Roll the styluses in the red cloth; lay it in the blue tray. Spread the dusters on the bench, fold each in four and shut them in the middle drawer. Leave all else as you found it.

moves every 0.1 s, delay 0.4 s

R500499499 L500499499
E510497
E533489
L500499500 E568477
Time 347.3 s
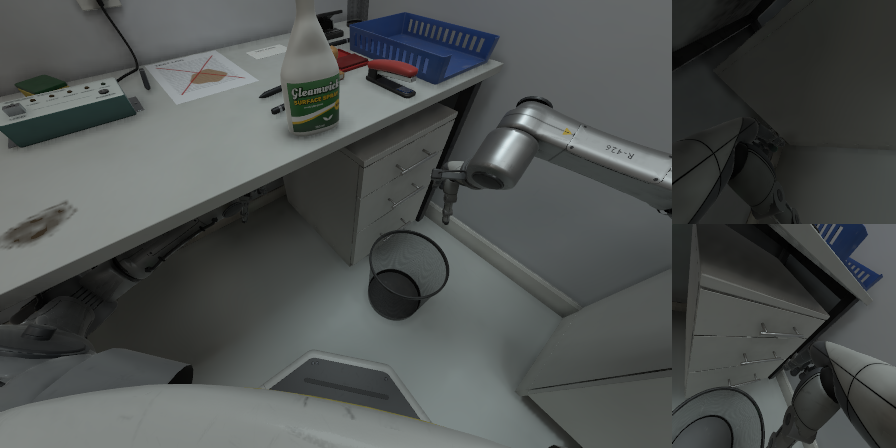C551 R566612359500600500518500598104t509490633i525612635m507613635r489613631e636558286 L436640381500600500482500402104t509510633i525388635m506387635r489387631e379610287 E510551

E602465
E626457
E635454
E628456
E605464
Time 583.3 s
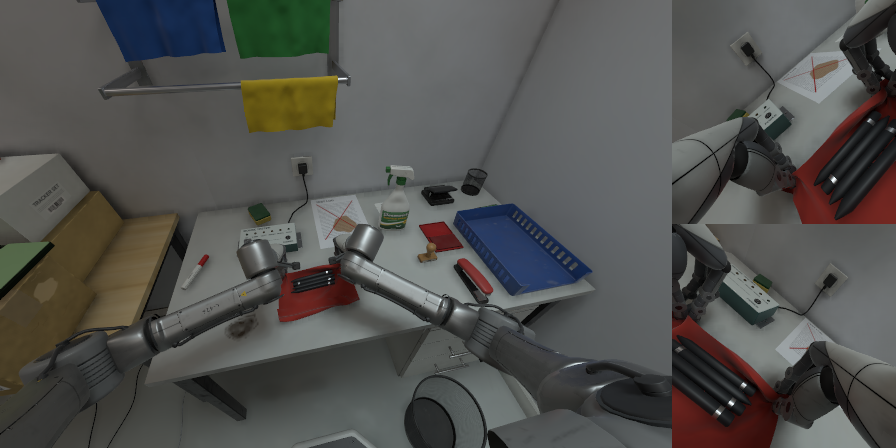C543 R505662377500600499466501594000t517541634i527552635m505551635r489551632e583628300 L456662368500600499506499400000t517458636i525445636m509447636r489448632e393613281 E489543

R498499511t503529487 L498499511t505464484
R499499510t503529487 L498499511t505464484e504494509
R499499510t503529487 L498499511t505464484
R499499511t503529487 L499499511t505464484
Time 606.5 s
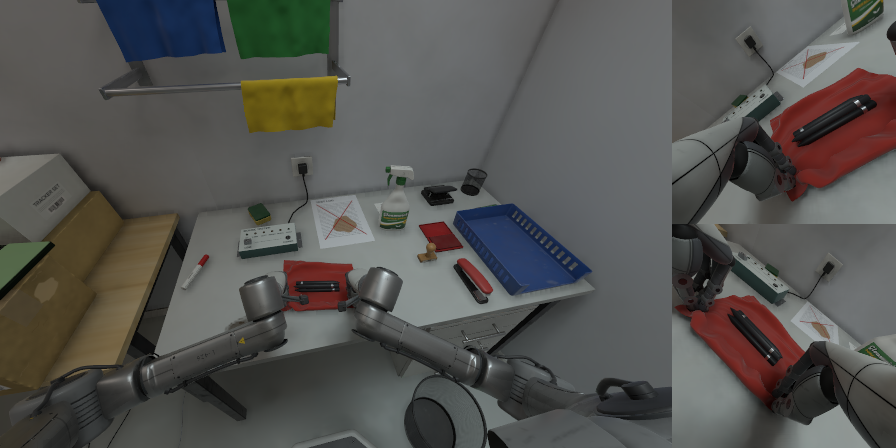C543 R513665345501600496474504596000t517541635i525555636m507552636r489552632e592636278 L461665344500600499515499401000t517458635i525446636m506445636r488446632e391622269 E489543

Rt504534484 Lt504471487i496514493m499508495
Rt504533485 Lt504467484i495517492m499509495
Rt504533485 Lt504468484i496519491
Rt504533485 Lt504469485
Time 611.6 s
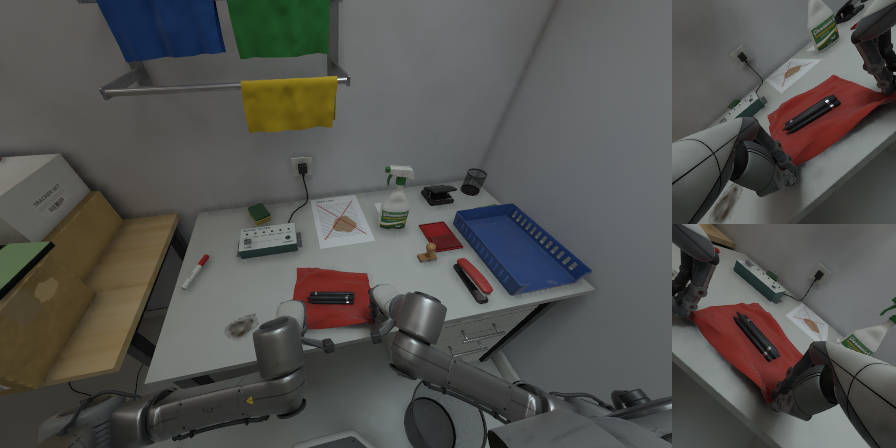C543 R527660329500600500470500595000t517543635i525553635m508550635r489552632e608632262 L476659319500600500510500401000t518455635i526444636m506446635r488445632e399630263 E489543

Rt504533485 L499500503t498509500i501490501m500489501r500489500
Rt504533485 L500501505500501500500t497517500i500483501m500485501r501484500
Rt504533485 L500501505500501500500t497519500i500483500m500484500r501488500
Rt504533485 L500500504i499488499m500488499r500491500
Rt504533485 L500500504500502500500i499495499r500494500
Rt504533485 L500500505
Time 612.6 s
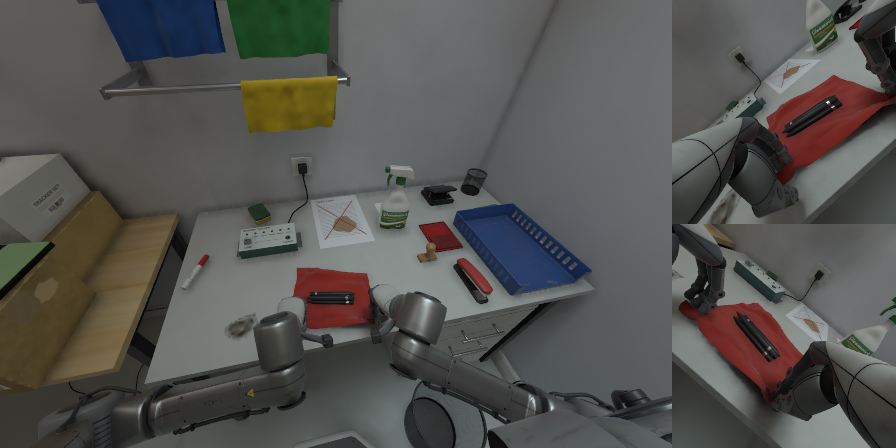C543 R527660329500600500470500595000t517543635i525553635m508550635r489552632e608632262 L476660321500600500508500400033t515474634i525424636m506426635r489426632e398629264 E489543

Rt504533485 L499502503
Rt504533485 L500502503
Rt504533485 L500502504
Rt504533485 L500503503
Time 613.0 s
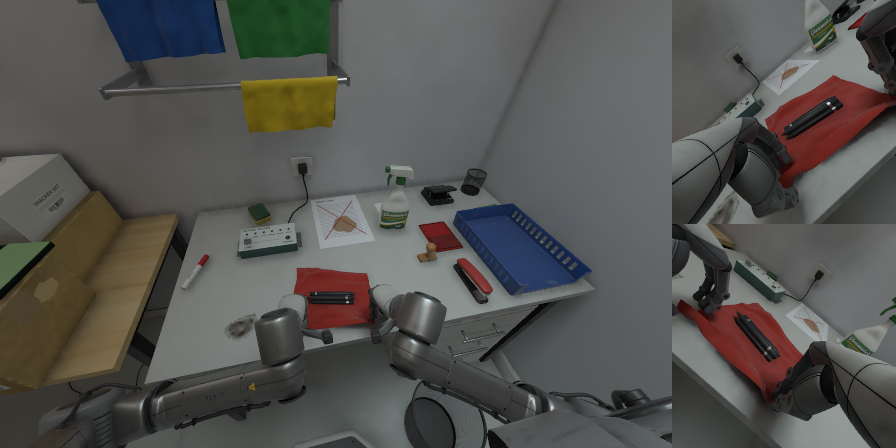C543 R527660329500600500470500595000t517543635i525553635m508550635r489552632e608632262 L476660324500600500507500400034t514475634i525424636m506425635r489424632e398629265 E489543

Rt504533485 L499506501
Rt504533485 L500507499
Rt504533485 L499508498
Rt504533485 L500505499
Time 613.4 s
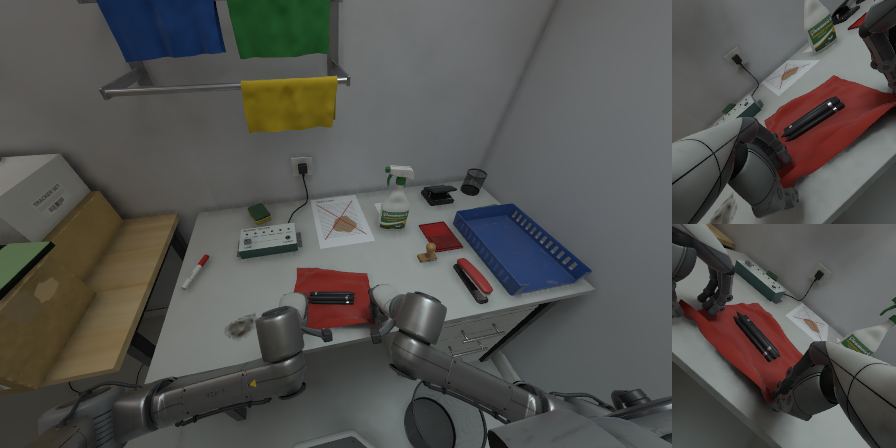C543 R527660329500600500470500595000t517543635i525553635m508550635r489552632e608632262 L476662326500600500506500400034t514475634i525424636m506425635r489424632e398628265 E489543

Rt504533485
Rt504533485
Rt504533485
Rt504533485
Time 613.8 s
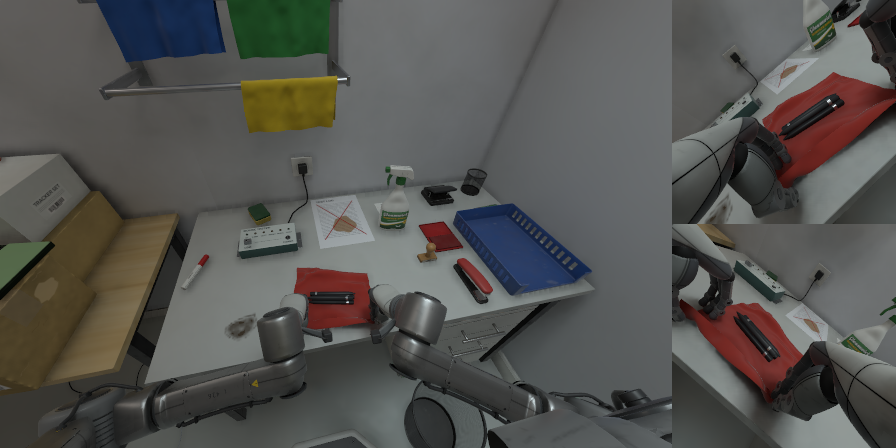C543 R528660329500600500470500595000t517543635i525553635m508550635r489552632e608632262 L476664326500600500506500400034t514475634i525424636m506425635r489424632e398629264 E489543

Rt504533485
Rt504533485
Rt504533485 L499500499
Rt504533485 L499501499
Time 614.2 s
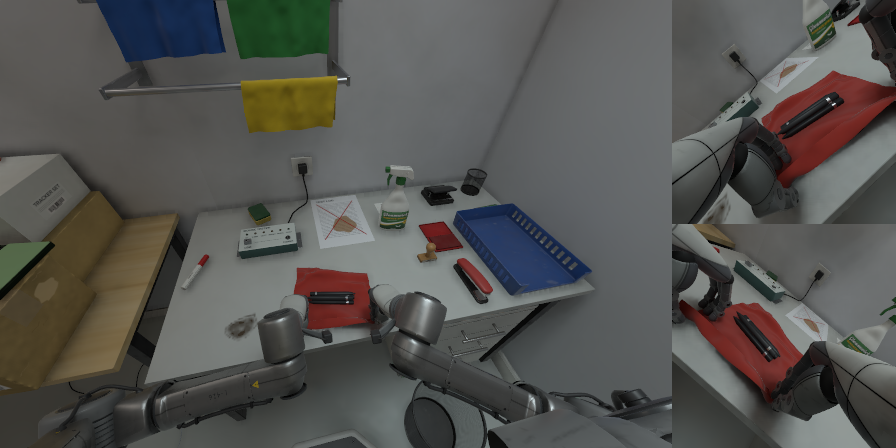C543 R527660329500600500470500595000t517543635i525553635m508550635r489552632e608632262 L476665326500600500506500400034t514475634i525424636m506425635r489424632e398629264 E489543

Rt504533485
Rt504533485 L500501499
Rt504533485
Rt504533485
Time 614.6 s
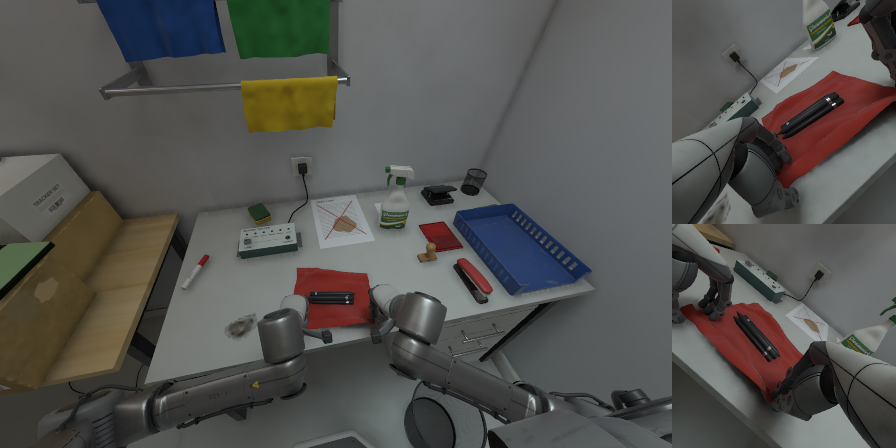C543 R527660329500600500470500595000t517543635i525553635m508550635r489552632e608632262 L476665326500600500506500400034t514475634i525424636m506425635r489424632e398629264 E489543

Rt504533485
Rt504533485
Rt504533485
Rt504533485 Lt500498500i500502500m500502500r500503500
Rt504533485 Lt501495500i500505500m500504500r500506500
Rt504533485 Lm500504500
Rt504533485 Lt501496500i500505500m500504500r500506500
Rt504533485 Lt500497500i500505500m500504500r500506500
Rt504533485 Lt500497500i500505500m500504500r500506500
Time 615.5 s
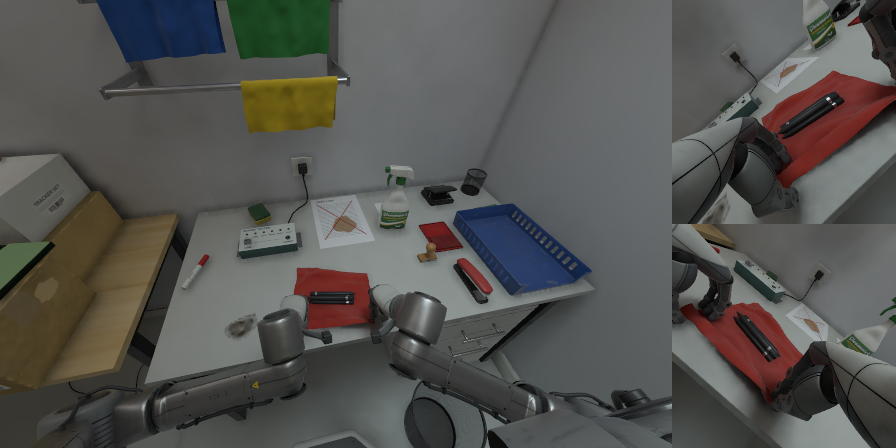C543 R527660329500600500470500595000t517543635i525553635m508550635r489552632e608632262 L476665326500600501506501400032t515474634i525425635m506426635r489426632e398629264 E489543

Rt504533485 Lt500497500i500505500m500504500r500506500
Rt504533485 Lt500497500i500506500m500504500r500506500
Rt504533485 Lt500497501i500506500m500504501r500506500
Rt504533485 Lt501497500i500506499m500504500r500506500
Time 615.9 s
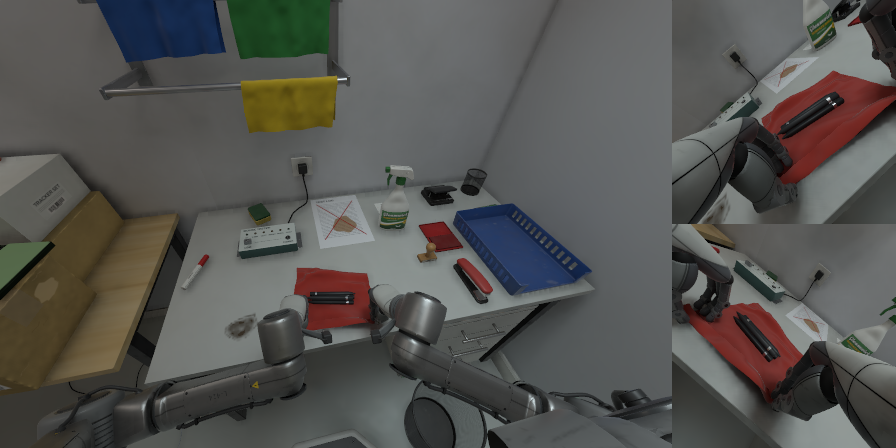C543 R527660329500600500470500595000t517543635i525553635m508550635r489552632e608632262 L476665326500600501506501400022t515469634i525431636m506431635r489434632e398629264 E489543

Rt504533485 Lt501496500i500506500m500505500r500506500
Rt504533485 Lt501494500i500506500m500505500r500506499
Rt504533485 Li500505500m500505500r500505499
Rt504533485 Lt501494500i500507499m500505500
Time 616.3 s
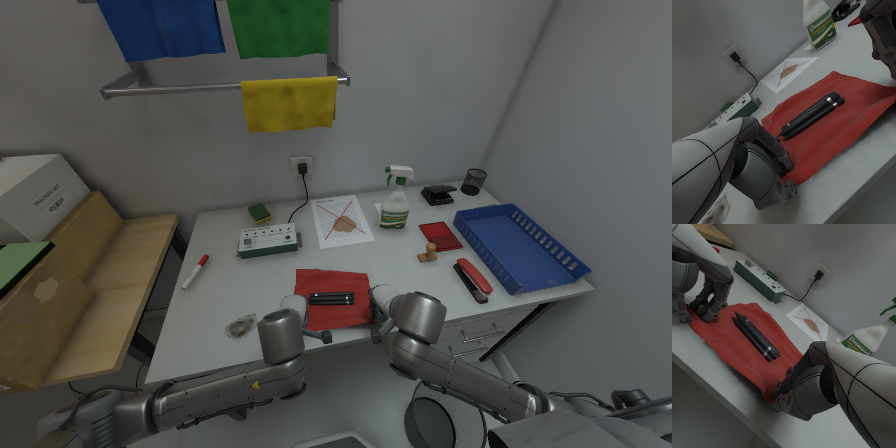C543 R527660329500600500470500595000t517543635i525553635m508550635r489552632e608632262 L476665326500600501506501400013t516466634i525437636m506436636r489441632e398629264 E489543

Rt504533485 Lt501493500i500507499m500506500
Rt504533485 Lt501493500m500506500
Rt504533485 Lt501492499m500506499
Rt504533485 Lt502487496i498505498m500505498
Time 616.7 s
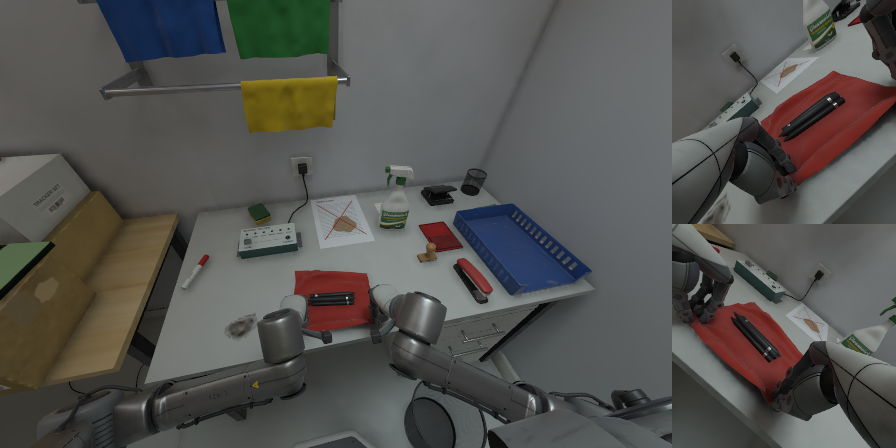C543 R527660329500600500470500595000t517543635i525553635m508550635r489552632e608632262 L476665326500600501506501400003t516462635i525443636m506442636r489448631e398629264 E489543

Rt504533485 Lt503475491i497510496m499508496
Rt504533485 L500501499t505465484i495515493m499511494
Rt504533485 Lt505464484i495515493
Rt504533485 L499501499t504467484
Rt504533485 Lt504467485i495512494
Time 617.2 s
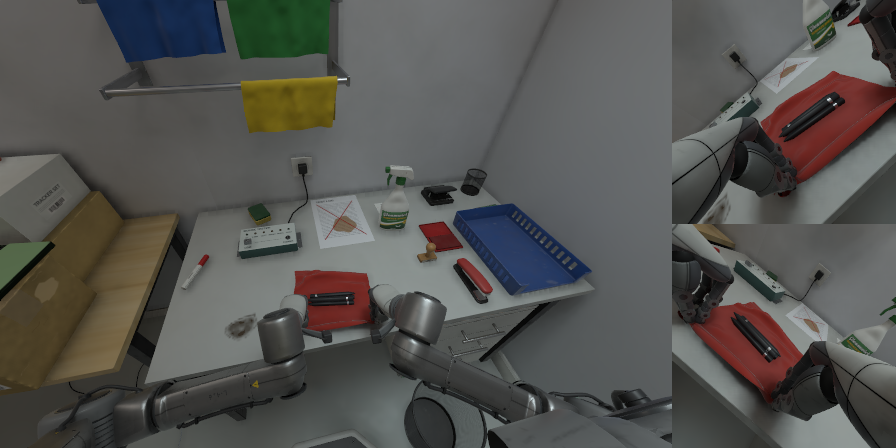C543 R527660329500600500470500595000t517543635i525553635m508550635r489552632e608632262 L476665326500600500506500400000t517460636i525449635m507445637r489449631e398629264 E489543

Rt504533485 Lt504467485
Rt504533485 Lt504467484
Rt504533485 Lt504468485
Rt504533485 Lt504468485
Rt504533485 L500500499t504468485
R500497500t504533485 L500495499500499500500t504468485
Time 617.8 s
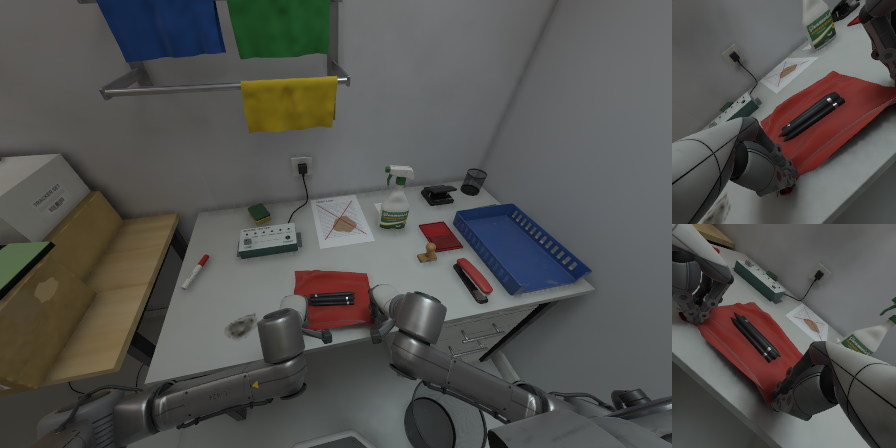C543 R527660329500600500470500595000t517543635i525553635m508550635r489552632e608632262 L476665326500600500506500400000t517456635i526451634m507446636r489449631e398629264 E489543

R501495502t504533485 L499490499t504468485
R501494502t504533485 L499487500500498500500t504468485
R500494502t504533485 L499487500t504468485
R500494502t504533485e502497508 L500486499500498500500t504468485
R500494502t504533485 L500487499t504468485
R501494501t504533485 L500487499500499500500t504468485
R501495501t504533485 L500488499500499500500t504468485
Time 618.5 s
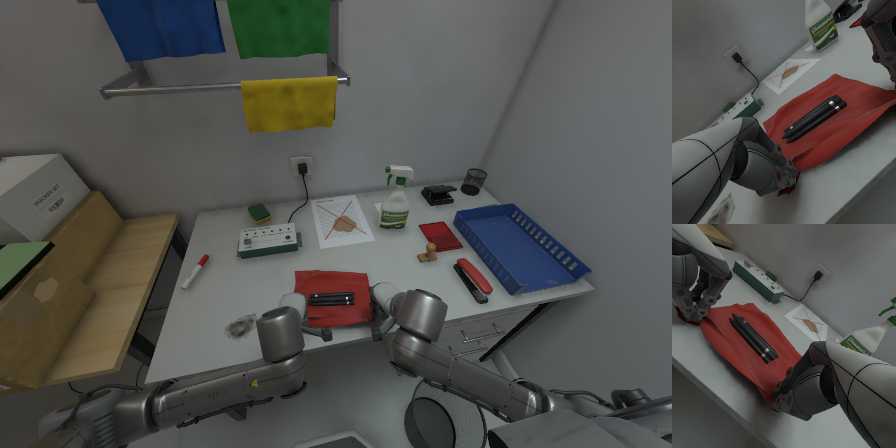C543 R528658330500600500470500595000t517543635i525553635m508550635r489552632e609632263 L476662326500600500508500400000t517456635i526450634m507446636r489449631e399629265 E489543

Rt504533485 Lt504468485
R500498500t504533485 Lt504468485
Rt504533485 Lt504468485
Rt504533485 Lt504468485
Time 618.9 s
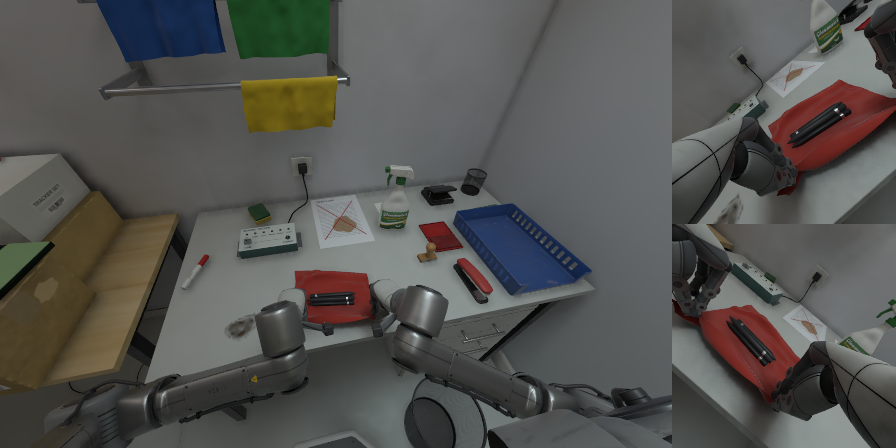C543 R528656331500600500470500595000t517543635i525553635m508550635r489552632e609631265 L476657326500600500509500400000t517455635i526450634m507446636r489449631e400629266 E489543

Rt504533485 Lt504469485
Rt504533485 Lt504469485
Rt504533485 Lt504469485
Rt504533485 Lt504469485
Rt504533485 Lt504469485
Rt504533485 Lt504469485
Rt504533485 Lt504469485
Rt504533485 L499499499t504469485
Rt504533485 Lt504469485
Rt504533485 Lt504469485
Rt504533485 L500499499t504469485
Rt504533485 Lt504469485
Rt504533485 Lt504469485
Rt504533485 Lt504469485
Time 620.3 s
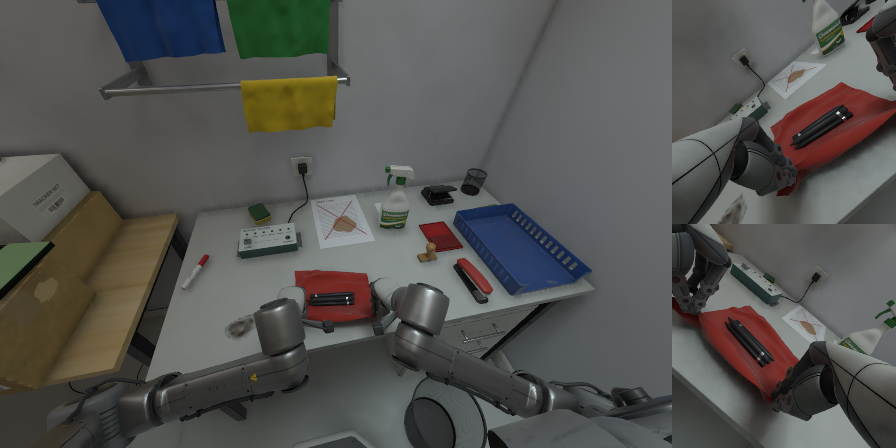C543 R528655331500600500470500595000t517543635i525553635m508550635r489552632e609631265 L476655326500600500510500401000t518455635i526450635m507446636r489449631e400629267 E489543

Rt504533485 Lt504469485
Rt504533485 Lt504469485
Rt504533485 Lt504469485
Rt504533485 Lt504469485
Rt504533485 Lt504469485
Rt504533485 Lt504469485
Rt504533485 Lt504469485
R499499500t504533485 L499498501t504469485
R498497504t504533485 L498496506t504469485
R497496508500501500500t504533485 L498494511500501500500t504469485e497493510
R497495510500502500500t504533485 L497494513t504469485e497491511
R497495509500502500500t504533485 L497494513t504469485
R497494508500502500500t504533485 L497493512500501500500t504469485
R497494508500502500500t504533485 L497492512t504469485
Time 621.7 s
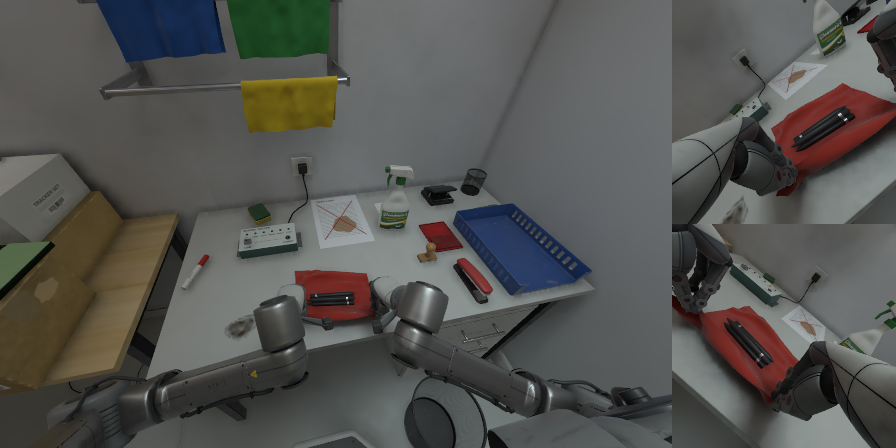C543 R528655332500600500470500595000t517543635i525553635m508550635r489552632e609631266 L476654328500600500510500401000t518455635i526449635m507446636r489449631e400628268 E489543

R497495509500502500500t504533485 L497493512500501500500t504469485
R497495510501502500500t504533485 L497494513t504469485
R497495510501502500500t504533485 L497493513500501500500t504469485
R498495507500502500500t504533485 L497494510t504469485
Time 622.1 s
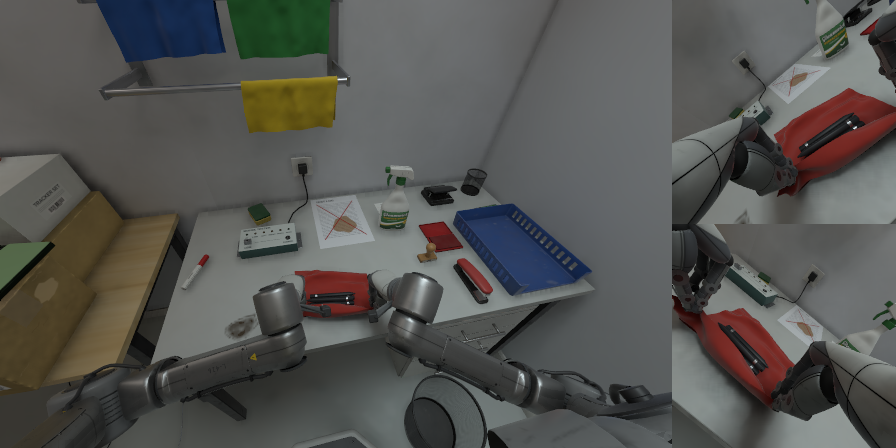C543 R527653336500600500473500596000t517543635i525553635m508550635r489552632e606631270 L475652333500600500508500400000t518455635i526449635m507446636r489449631e399625271 E489543

R498497503t504533485 L498496505t504469485
Rt504533485 Lt504469485
Rt504533485 Lt504469485
R500499499t504533485 L500499499t504469485
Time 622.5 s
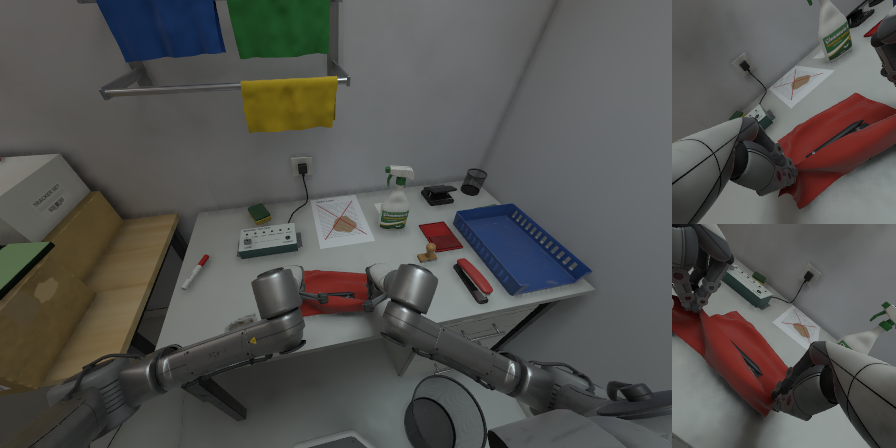C543 R526652340500600500476500597000t517543635i525553635m508550635r489552632e604632274 L474650339500600499507499400000t518455635i526449635m507446636r489449631e399623275 E489543

Rt504533485 Lt504469485
Rt504533485 Lt504469485
Rt504533485 Lt504469485
Rt504533485 Lt504469485
Rt504533485 Lt504469485
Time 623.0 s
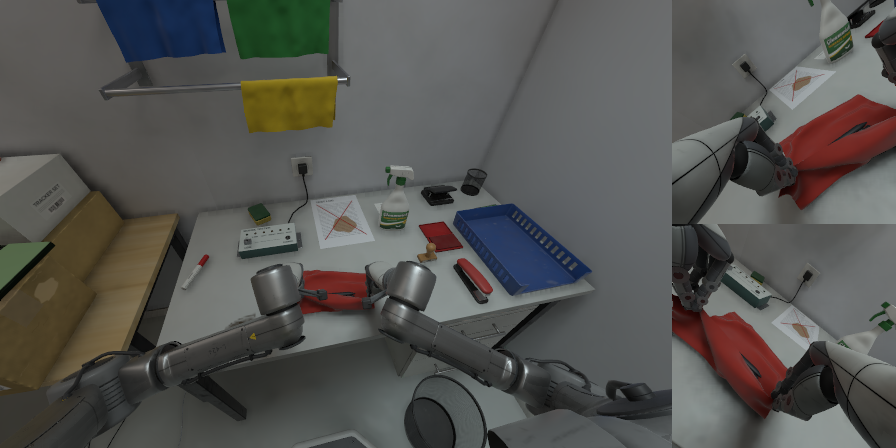C543 R525651341500600500476500597000t517543635i525553635m508550635r489552632e603632275 L474649340500600499507499400000t518455635i526449635m507446636r489449631e399622275 E489543

Rt504533485 Lt504469485
Rt504533485 Lt504469485
Rt504533485 Lt504469485
Rt504533485 Lt504469485
Rt504533485 Lt504469485
Rt504533485 Lt504469485
Rt504533485 Lt504469485
Rt504533485 Lt504469485
Rt504533485 Lt504469485
Rt504533485 Lt504469485
Rt504533485 Lt504469485
Rt504533485 Lt504469485
Rt504533485 Lt504469485
Rt504533485 Lt504469485
Rt504533485 Lt504469485
Rt504533485 Lt504469485
Rt504533485 Lt504469485
Rt504533485 Lt504469485
Rt504533485 Lt504469485
R499500503500501500500t504533485 L499501504500501499500t504469485
R498502509498502500500t504533485 L497503511498503499500t504469485
R497503514497503499500t504533485 L496505516497503500500t504469485
R497503515497504499500t504533485 L496505517497503500500t504469485e497491511
R497503515497504499500t504533485 L497505516497503500500t504469485e497491510
R497503514497503500500t504533485 L496505516497504500500t504469485e498491509
R497504513497503500500t504533485 L497506514497503499500t504469485e500494507
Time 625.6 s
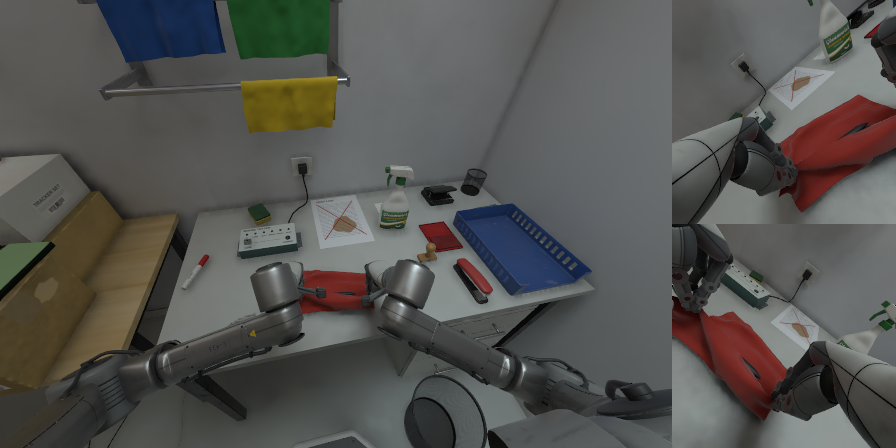C543 R525652343500600499477501597000t517543635i525553635m508550635r489552632e602632276 L473650342500600498505498400000t518455635i526449635m507446636r489449631e399622276 E489543

R498506511497502499500t504533485 L498507513498502499500t504469485e501495506
R498507510498502499500t504533485 L498507512498501500500t504469485
R498507510498502499500t504533485 L498508511497502500500t504469485
R498508510497502500500t504533485 L498509510497502500500t504469485
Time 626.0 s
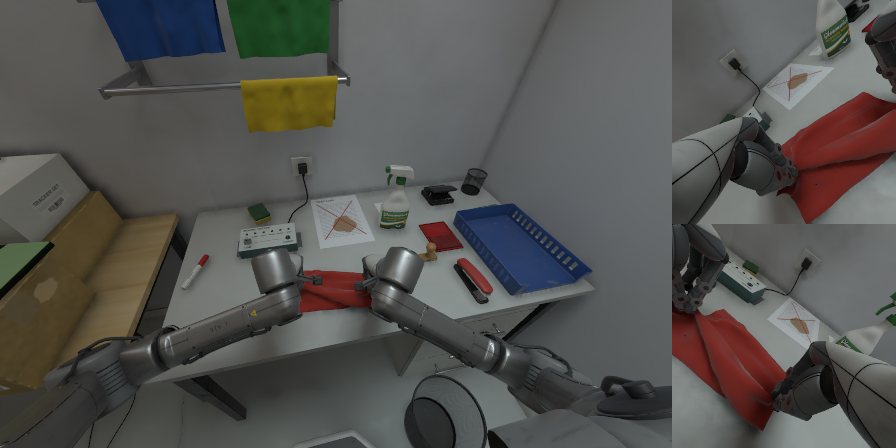C543 R524653349501600494482506598000t517543635i525553635m508550635r489552632e598632282 L472653348500600493501493400000t518455635i526449635m507446636r489449631e398618280 E489543

R498507510497501500500t504533485 L498508510497501500500t504469485
R499507508498501500500t504533485 L499507508t504469485
R499507504t504533485 L500507504t504469485
R499508501t504533485 L500508501t504469485
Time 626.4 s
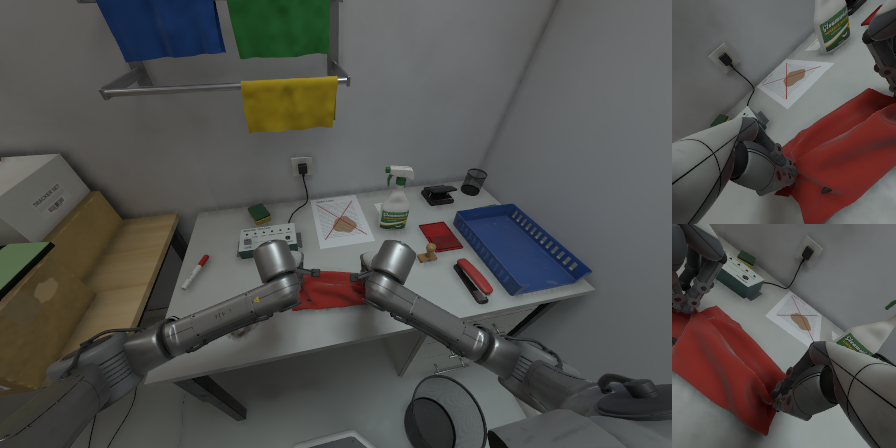C543 R523657353502599489485511598000t517544635i525553635m508550635r489552632e595632285 L471656354500599489498489401000t518455635i526449635m507446636r489449631e399616283 E489543

R499508499t504533485 L499508500t504469485
R500508500t504533485 L499508500t504469485
R500507501t504533485 L499508501500501500500t504469485
R500505501t504533485 L499505501t504469485
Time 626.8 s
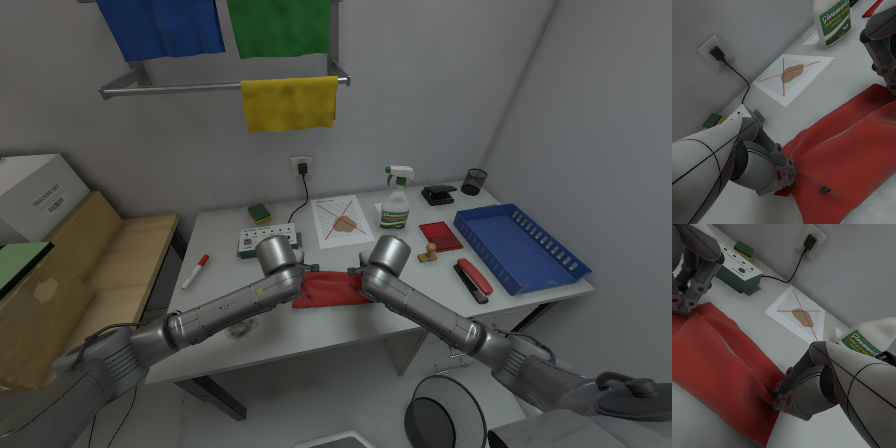C543 R523660357502599486487514598000t517544635i525553635m508550635r489552632e593632287 L471660357500599485497485401000t518455635i526449635m507446636r489449631e400616284 E489543

Rt504533485 Lt504469485
Rt504533485 L500499499t504469485
Rt504533485 Lt504469485
Rt504533485 Lt504469485
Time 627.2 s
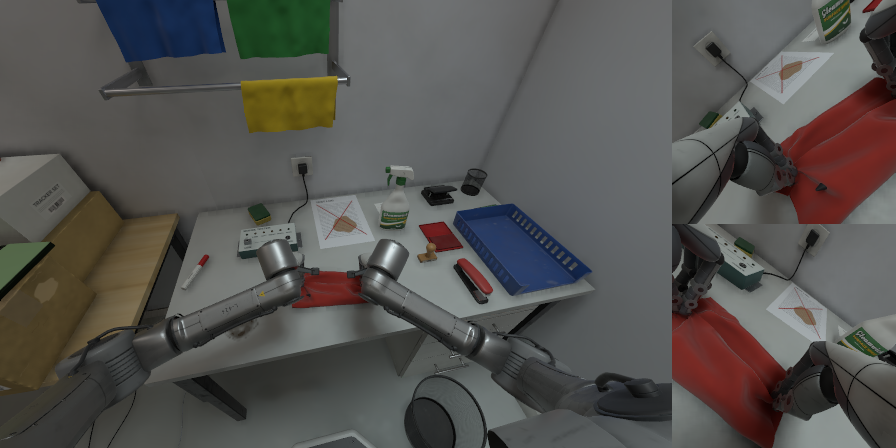C543 R523664357502599486487514598000t517544635i525553635m508550635r489552632e592632286 L471664358499599486497486401000t518454635i526449635m507446636r489449631e401617283 E489543

Rt504533485 Lt504469485
R500499497t504533485 L500500497t504469485
R500500493t504533485 L500500494t504469485
R500500491t504533485 L500500491t504469485
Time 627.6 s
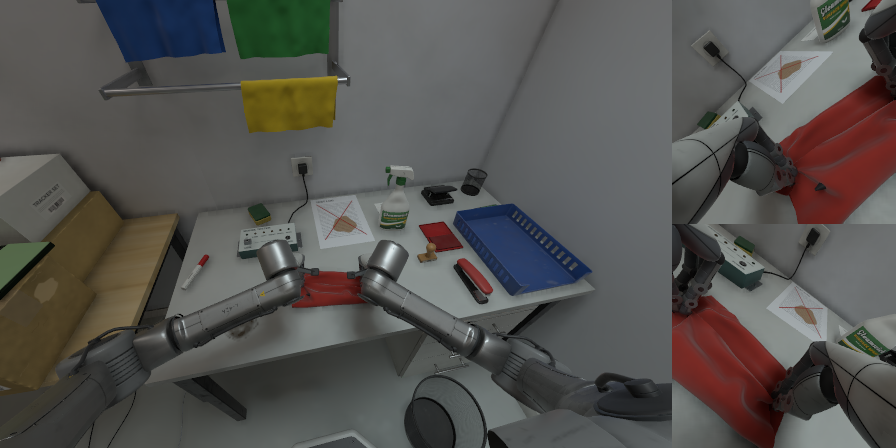C543 R523664357502599486487514598000t517544635i525553635m508550635r489552632e592633286 L471664358499599486496486401000t518454635i526449635m507446636r489449631e401617283 E489543

R500500491t504533485 L499500491t504469485
R500500491t504533485 L499501491t504469485
R500501491t504533485e503500498 L500500492t504469485
R500500491t504533485 L500500491t504469485
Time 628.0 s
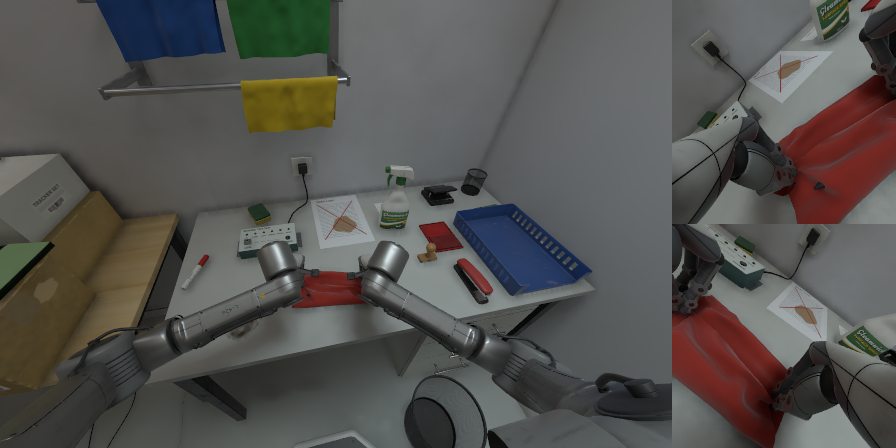C543 R523665356502599486487514598000t517544635i525553635m508550635r489552632e593633285 L471664357499599486496486401000t518454635i526449635m507446636r489449631e401617282 E489543

R500500491t504533485 L500500491t504469485
R500500493t504533485 L500500493t504469485
Rt504533485 Lt504469485
Rt504533485 Lt504469485
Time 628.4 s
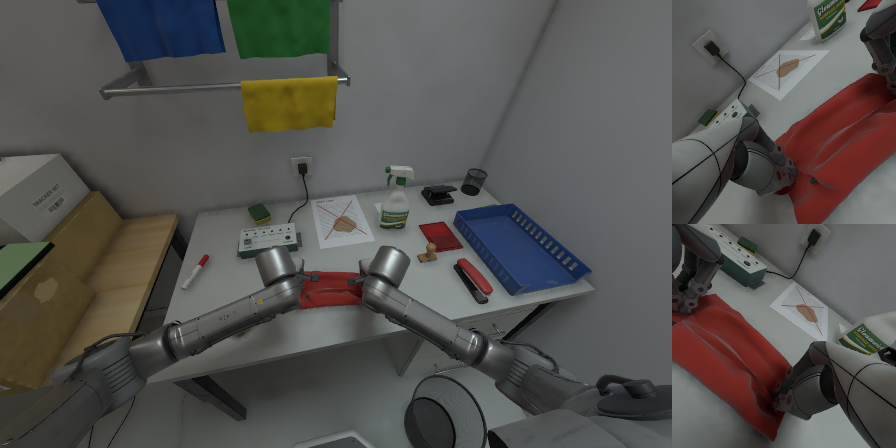C543 R523665353502599486487514598000t517544635i525553635m508550635r489552632e594633283 L471665354499599486496486401000t518454635i526449635m507446636r489449631e400619281 E489543

Rt504533485 Lt504469485
Rt504533485 Lt504469485
Rt504532485 Lt504469485
Rt503527488i496486494m498496497r500502500 Lt503475488i495511494m499507495r500498501
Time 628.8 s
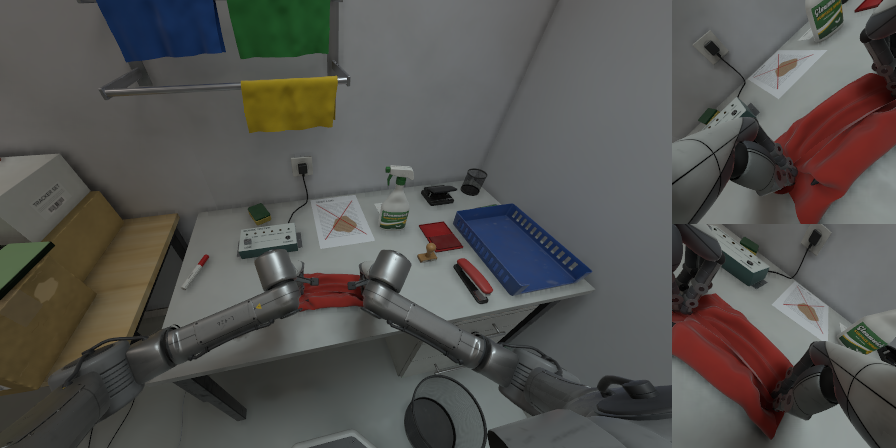C543 R523665351502599486487514598000t517544635i525553635m508550635r489552632e594634282 L471665351499599486496486401000t518454635i526449635m507446636r489449631e399619280 E489543

Rt501510495i499499499m499505500r500507500 Lt500492496i498499499m500498498r500491501
Rt499494499i499506499m500512501r500512500 Lt498508499i499488501m500490499r500490500
Rt498489499i500513500m500512501r500516501 Lt498513500i501487501m500489500r500487500
Rt498487500i499517500r500510500 Lt498514500i500486501m500488500r500492500
Rt499492500i499512500m499508500 Lt499508501i500488500r500493500
